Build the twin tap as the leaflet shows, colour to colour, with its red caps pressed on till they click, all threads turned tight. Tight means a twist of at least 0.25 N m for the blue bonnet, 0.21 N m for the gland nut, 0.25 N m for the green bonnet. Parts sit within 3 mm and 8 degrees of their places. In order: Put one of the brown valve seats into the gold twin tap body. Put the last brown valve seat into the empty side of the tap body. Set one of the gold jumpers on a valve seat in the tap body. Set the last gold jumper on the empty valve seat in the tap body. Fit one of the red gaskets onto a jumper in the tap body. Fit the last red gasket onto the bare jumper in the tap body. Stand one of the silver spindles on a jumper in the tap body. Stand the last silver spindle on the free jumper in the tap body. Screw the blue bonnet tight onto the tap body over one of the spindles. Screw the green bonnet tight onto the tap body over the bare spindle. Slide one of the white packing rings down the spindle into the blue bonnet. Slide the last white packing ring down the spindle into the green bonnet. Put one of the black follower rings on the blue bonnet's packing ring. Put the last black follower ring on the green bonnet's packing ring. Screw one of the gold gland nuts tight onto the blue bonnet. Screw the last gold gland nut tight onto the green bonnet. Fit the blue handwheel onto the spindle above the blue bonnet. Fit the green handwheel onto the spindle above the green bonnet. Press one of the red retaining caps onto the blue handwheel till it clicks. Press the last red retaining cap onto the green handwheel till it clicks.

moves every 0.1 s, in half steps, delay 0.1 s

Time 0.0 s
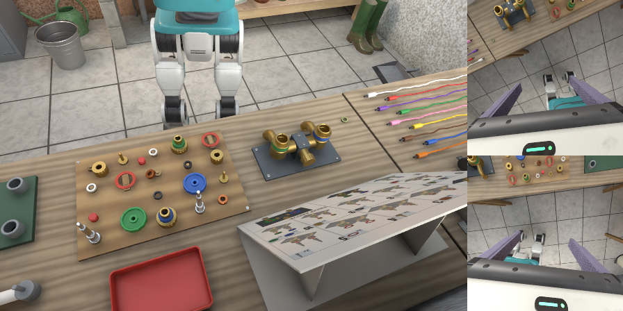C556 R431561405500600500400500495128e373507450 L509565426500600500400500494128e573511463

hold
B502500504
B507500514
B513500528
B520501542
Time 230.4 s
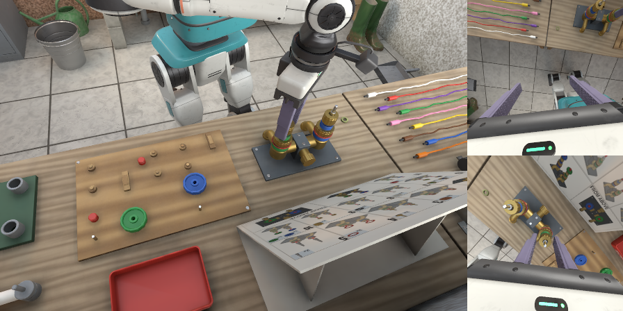C556 R530614347500600500452500412044e455546356 L575565437500600500418500443128e600519504

hold
hold
R500500500500500500460
R500500500500500500460
R500500500500500500460
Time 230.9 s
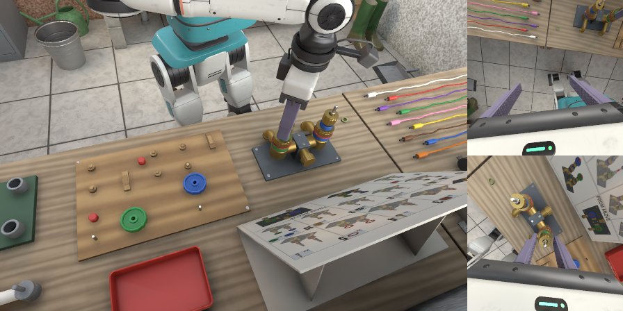C556 R530614346500600500462500408044e455547356 L575565437500600500418500443128e600519504

hold
R500500500500500500490
R500500500500500500490
R500500500500508500490
R500500500500546500500
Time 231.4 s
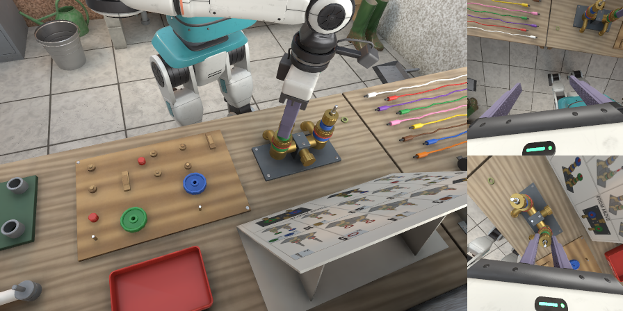C556 R530614346500600500461500408031e455547356 L575565437500600500418500443128e600519504

R500500500500586500500
R500500500500606500500
R500500500500610500500e503486503
R500500500500610500500
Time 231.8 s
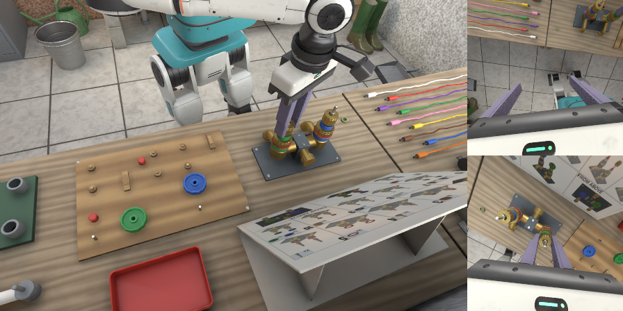C556 R530614346500600500420500440031e455546356 L575565437500600500418500443128e600519504

R500500500500610500500
R500500500500610500500
R500500500500610500500
R502500501500610500500e505486504
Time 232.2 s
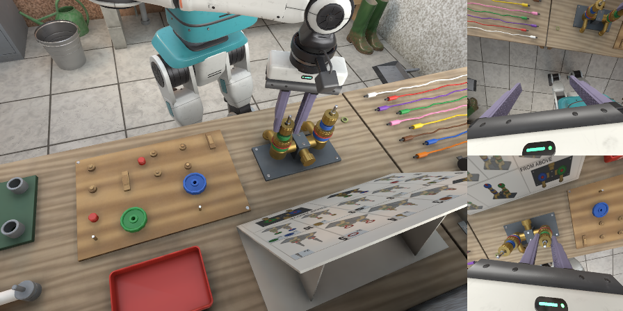C556 R530614346500600500402500519031e455544356 L574565437500600500418500443128e600519504

R502500501500610500500
R502500501500610500500
R502500501500608500500
R502500501500608500500
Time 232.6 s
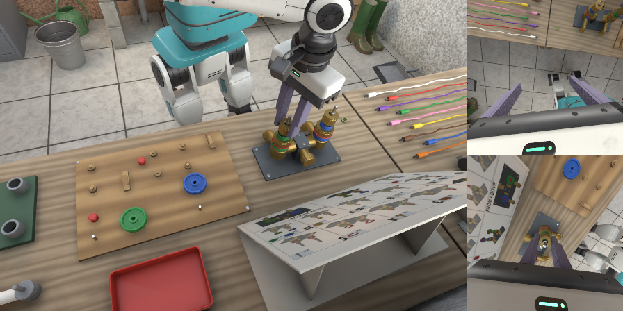C556 R530614346500600500447500585031e455541357 L574565437500600500418500443128e600519504

R502500501500610500500e504482506
R503500499500610500500
R503500499500610500500
R503500499500610500500
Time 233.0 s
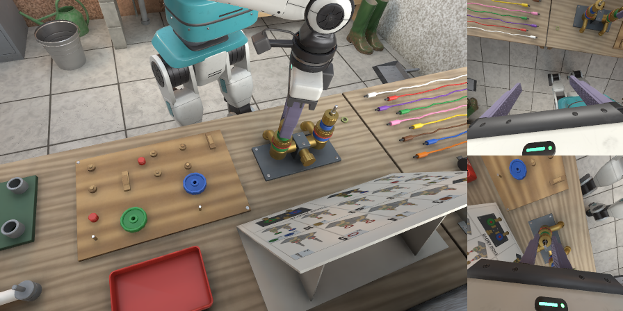C556 R530614346500600500525500597031e456538358 L574565437500600500418500443128e600519504

R503500499500610500500
R503500499498610499500e501480509
R501500498498610499500
R501500498498610499500
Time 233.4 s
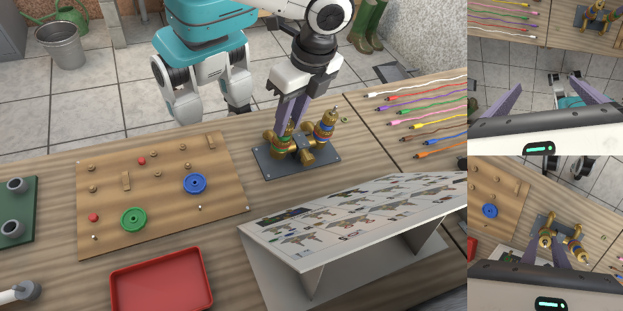C556 R530614347500600500588500547031e457536359 L574565437500600500418500443128e600519504

R501500498500610500500
R501500498500610500500
R501500498500610500500e508478512
R501500498500610500500
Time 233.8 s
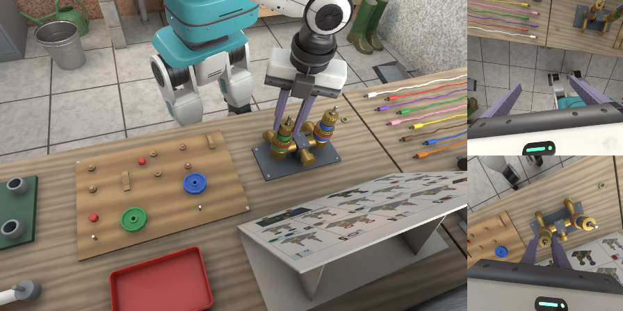C556 R530614347500600500595500468031e458532361 L574565437500600500418500443128e600519504

R500500500499610502500
R500500500499610502500
R500500500499602502500
R500500500500564500500
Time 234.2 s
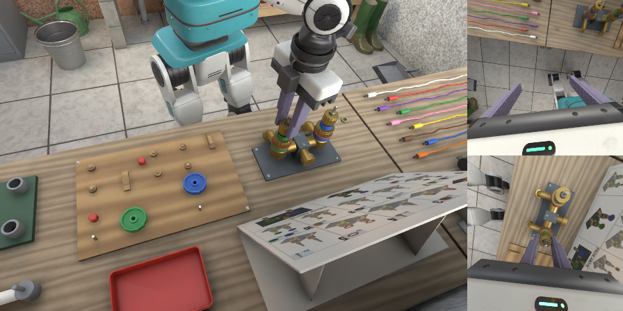C556 R530615346500600500541500409031e459528363 L574565437500600500418500443128e600519504

R501500498500524500500
hold
hold
R500500500500500500513
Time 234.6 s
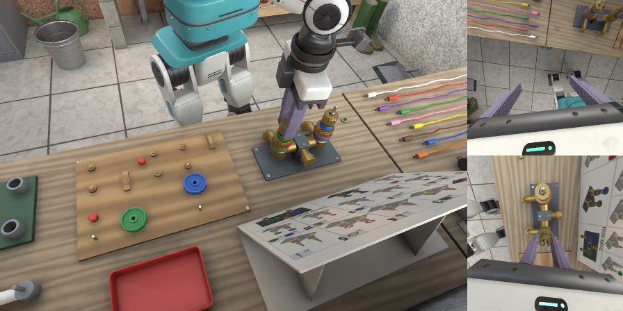C556 R530615346500600500512500401031e460526364 L574565437500600500418500443128e600519504

hold
hold
hold
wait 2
R500500500500492500500
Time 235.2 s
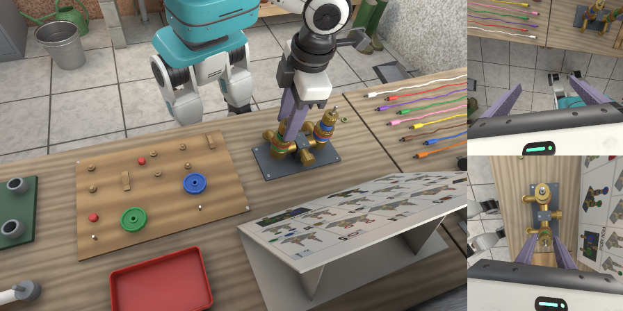C556 R530614346500600500512500401044e460526364 L575565437500600500418500443128e600519504

R500500500500454500500
R500502500500414500500
R500502500500396500500
R500500500500394500500
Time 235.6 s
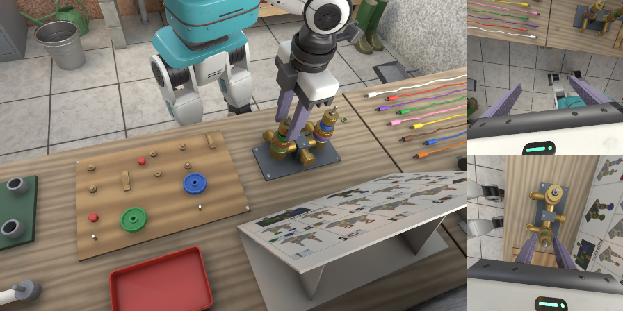C556 R530615346500600500544500410044e459528363 L575565437500600500418500443128e600519504

R501498498500394500500e497514492
R500500500500392500500
R502500501500392500500
R500502500500392500500
